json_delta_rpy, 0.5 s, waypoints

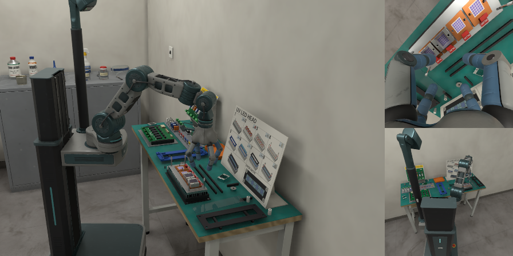R 550 -303 134, 0 0 -100, 92 38 0, 77, tips 0 -47 158, 49 0 158, 0 49 158, -49 0 158. Base. Camera 448 -1642 792, 4 93 -36, 100 -3 3

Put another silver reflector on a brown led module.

{"arm": {"position": {"x": 31.3, "y": 28.3, "z": 0.4}, "rotation": {"roll": -0.1, "pitch": -0.3, "yaw": 13.2}, "grip": 0.34, "thumb": {"thumb_x": 0.0, "thumb_y": 12.1, "thumb_z": -1.6}, "index": {"index_x": -14.1, "index_y": 0.0, "index_z": -1.5}, "middle": {"middle_x": 0.0, "middle_y": -14.1, "middle_z": -1.5}, "ring": {"ring_x": 13.3, "ring_y": 0.0, "ring_z": -1.5}}}
